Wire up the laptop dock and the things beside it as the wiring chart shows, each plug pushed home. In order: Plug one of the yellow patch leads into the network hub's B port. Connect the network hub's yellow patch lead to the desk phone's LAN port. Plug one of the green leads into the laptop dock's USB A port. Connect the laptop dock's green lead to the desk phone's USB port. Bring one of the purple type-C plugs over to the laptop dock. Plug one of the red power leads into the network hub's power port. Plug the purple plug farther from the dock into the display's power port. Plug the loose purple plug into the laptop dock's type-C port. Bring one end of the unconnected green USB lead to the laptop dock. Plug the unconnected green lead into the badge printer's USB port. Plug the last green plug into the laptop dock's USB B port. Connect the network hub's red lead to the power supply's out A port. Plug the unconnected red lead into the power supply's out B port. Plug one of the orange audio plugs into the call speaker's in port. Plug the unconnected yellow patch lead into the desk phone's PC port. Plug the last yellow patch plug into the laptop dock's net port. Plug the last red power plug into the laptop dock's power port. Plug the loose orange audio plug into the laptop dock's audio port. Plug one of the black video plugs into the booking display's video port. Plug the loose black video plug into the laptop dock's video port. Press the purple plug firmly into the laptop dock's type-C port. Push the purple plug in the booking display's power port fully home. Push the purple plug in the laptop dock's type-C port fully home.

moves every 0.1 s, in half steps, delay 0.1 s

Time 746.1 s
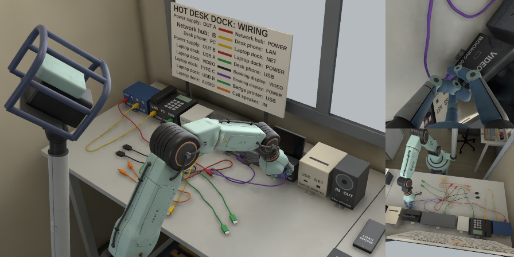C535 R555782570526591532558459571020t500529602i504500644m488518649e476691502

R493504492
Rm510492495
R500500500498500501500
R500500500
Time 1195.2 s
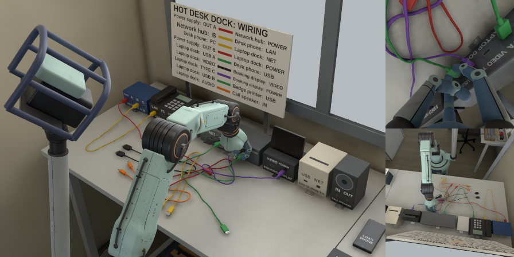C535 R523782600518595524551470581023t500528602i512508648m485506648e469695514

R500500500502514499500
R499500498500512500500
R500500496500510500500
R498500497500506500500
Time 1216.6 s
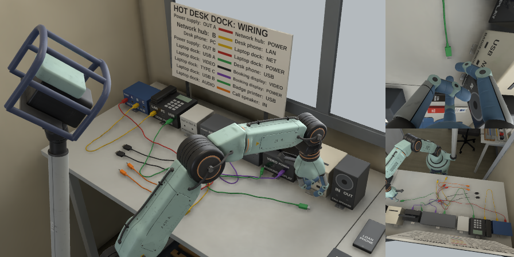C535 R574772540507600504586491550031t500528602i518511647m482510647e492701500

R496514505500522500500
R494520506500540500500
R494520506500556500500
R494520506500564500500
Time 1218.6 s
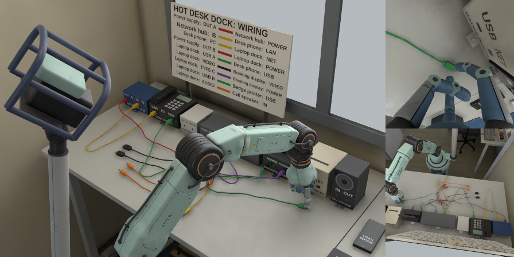C535 R570784543508600497594491466031t500528602i518511647m482510647e491702504

R492508502500506500500
R492506502500506500500
R493506504500506500500
R493508504500506500500
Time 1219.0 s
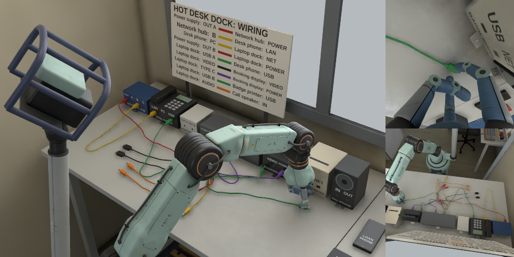C535 R568785543508600496592491462031t500528602i518511647m482510647e490702504

R493508504
R497510502
R500510500
R500510500
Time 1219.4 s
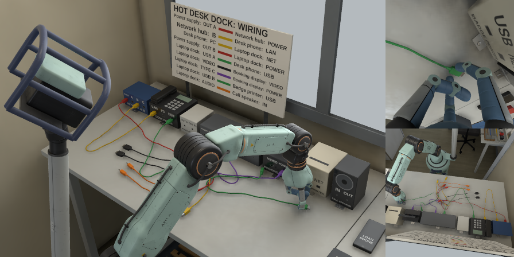C535 R567787544508600496591491460031t500528602i518511647m482510647e490702505

R500510500
R500512500
R500512500
R500500500
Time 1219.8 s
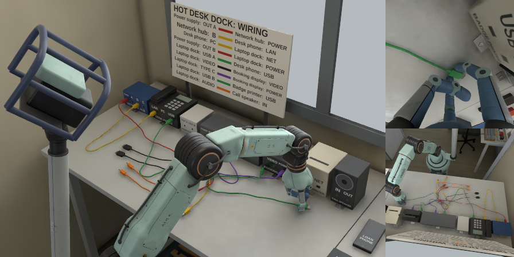C535 R567789544508600496591491460030t500528602i518510646m482510646e490702505

hold
hold
R499500498
Ri501499500
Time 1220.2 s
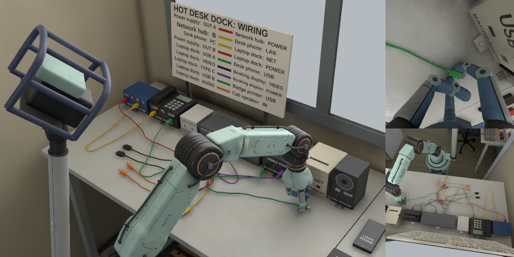C535 R567789544508600496591491460031t500528602i518511647m482511646e490703505

hold
hold
hold
R500498500i499500500
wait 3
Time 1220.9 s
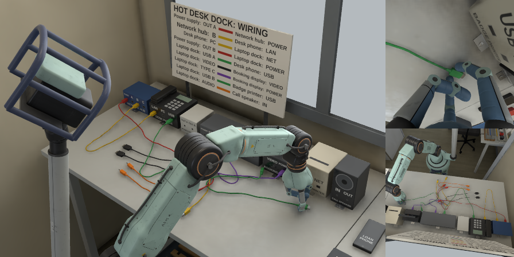C535 R567789544508600496591491460031t500528602i518510647m482511646e490702505

hold
Ri492496500m508495500
hold
hold
Ri492496498m510496498
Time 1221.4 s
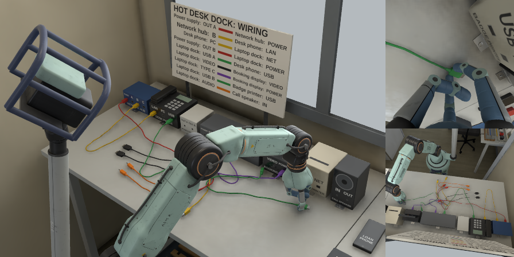C535 R567789544508600496591491460025t500528602i514508648m485508648e490702505

Ri488495497m514495497
Ri485494494m517494494
Ri481494492m520494492
Ri478496488m522495488
Ri477498488m522498489
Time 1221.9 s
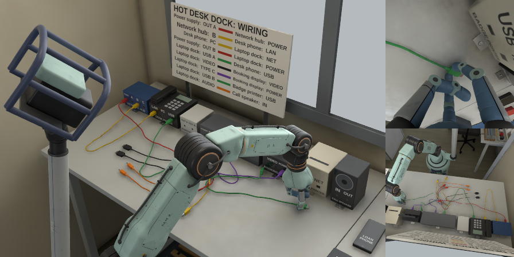C535 R567788544508600496591491460022t500528602i514504649m487505649e490702505

hold
hold
R492492498500496500500
R485484495502492499500
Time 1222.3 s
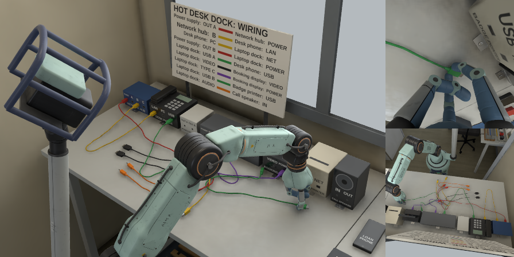C535 R567788544508600496591491460022t500528602i514504648m487505648e490702505

R480480493502490499500
R478480490500488500500
R476484491500484500500
R475490489500482500500
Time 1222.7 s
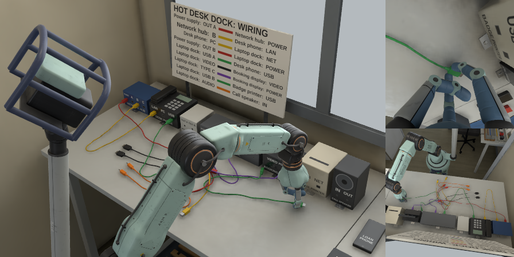C535 R563785542509600497594491467022t500528602i514504648m487505649e486698502

R474496487498480501500
R474498487498476501500
R477500488500474500500
R478502490501474502500
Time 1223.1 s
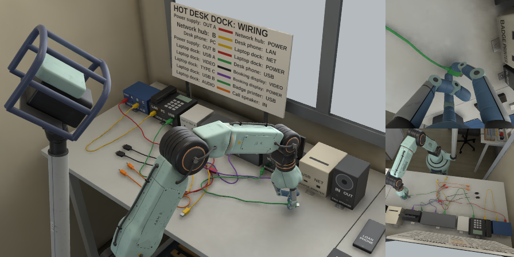C535 R557783540509600498598491483022t500528602i514504648m487505649e481693500

R482500492498474501500
R485500495498474501500
R492498498500474500500
R496496498500474500500
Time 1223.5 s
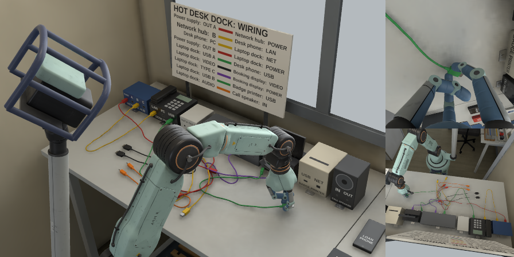C535 R553783538509600500600491503022t500528602i514504648m487505649e477690498

R498496501500476500500
R502496503500474500500
R505496504500474500500
R506496506500474500500
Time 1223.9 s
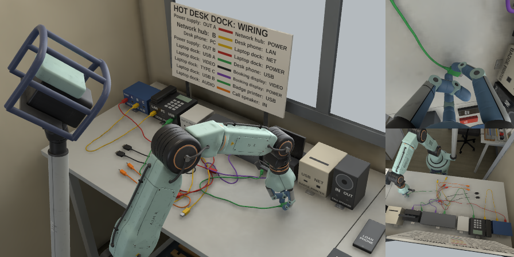C535 R553783539509600502597491522022t500528602i514504648m487505649e477690497

R507496508500474500500
R509498508500474500500
R512498509500476500500
R514496508500476500500
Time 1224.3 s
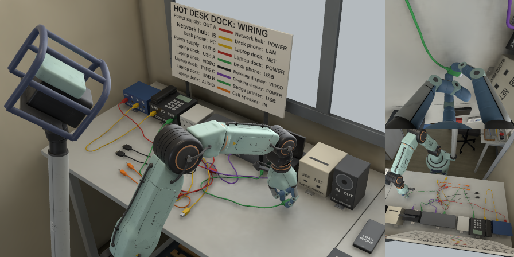C535 R554782540508600504591491541022t500528602i514504648m487505649e478690498

R519492510500476500500
R522490510500478500500
R526490513500480500500
R527486514500482500500
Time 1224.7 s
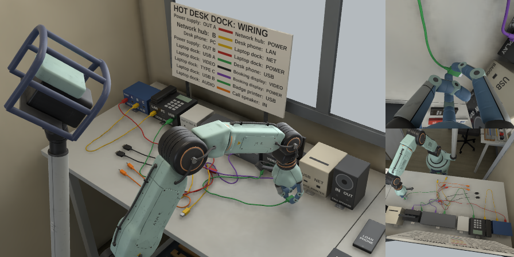C535 R558780542507600505582491557022t500528602i514504648m487505649e481693499

R529486513500482500500
R529486511500484500500
R528486512500486500500
R525486511500488500500
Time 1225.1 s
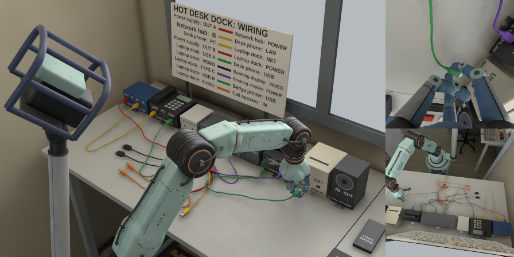C535 R565777545506600506573491568022t500528602i514505648m487505649e486697501

R515492505500492500500
hold
hold
hold
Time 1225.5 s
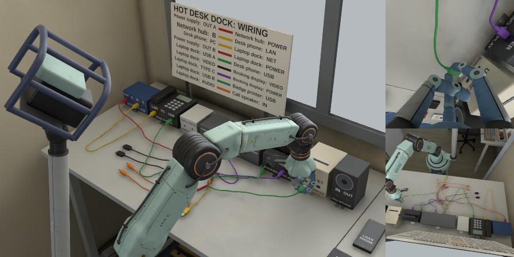C535 R568775546506600506569492572022t500528602i514505648m487505649e489700502

hold
hold
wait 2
R499506514499500498500
R501510530498498497500
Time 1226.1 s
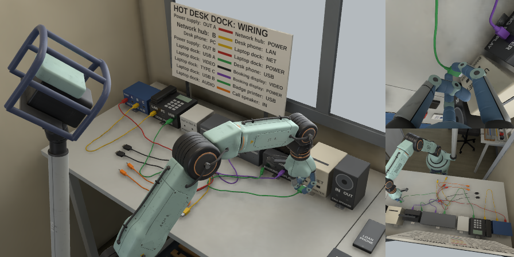C535 R568775547506600506569491572022t500528602i514505648m487505649e489700502

R504518542495494496500
R507522544493492495500
R507520533493494495500
R507514519
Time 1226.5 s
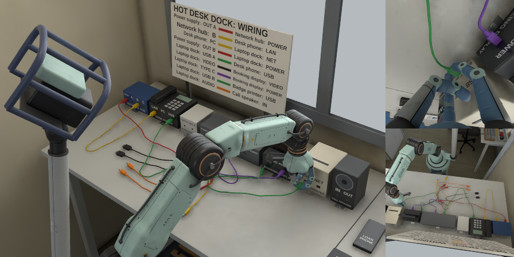C535 R569780555509600502566493575022t500528602i514505648m487505649e491705507

R504508507
hold
hold
hold
hold
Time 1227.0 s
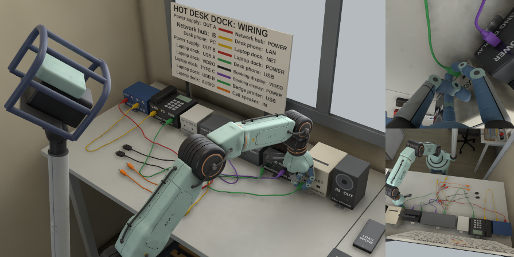C535 R570781557510600501565493575022t500528602i514505648m487505649e492707509

hold
hold
R500500500500498500500
R501498502
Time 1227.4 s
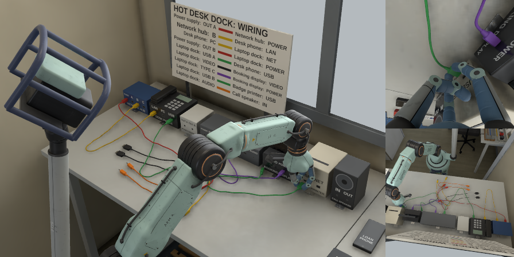C535 R570781557510600501565493575022t500528602i514505648m487505649e492707509

R505498504501498502500
R505500504
R505500504
R505500504
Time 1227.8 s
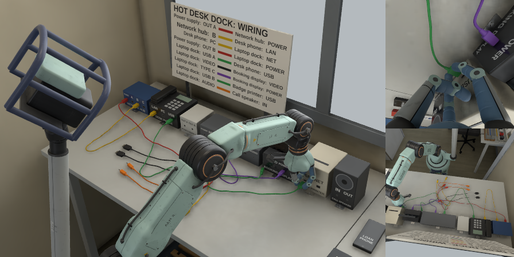C535 R571781557509600502564493576022t500528602i514505648m487505649e493708509

R506500506
R506500506
R500500500i495502498m504502497
Rt500500496i492504497m507504496
